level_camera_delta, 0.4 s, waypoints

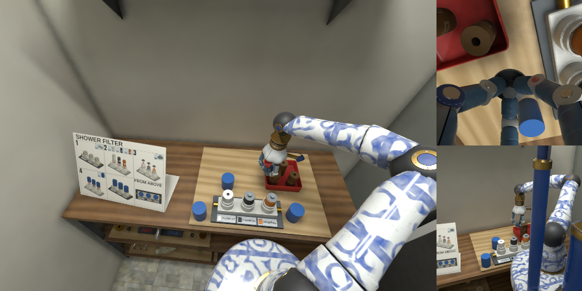R 212 650 468, 0 100 0, -80 0 -60, 11, tips 0 -13 146, 12 7 146, -12 7 146. Base. Head 5 47. Camera 820, 0 73 68, 100 0 0

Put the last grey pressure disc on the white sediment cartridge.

R357470421499500500489t500508497i491494495m510494495 B500500500
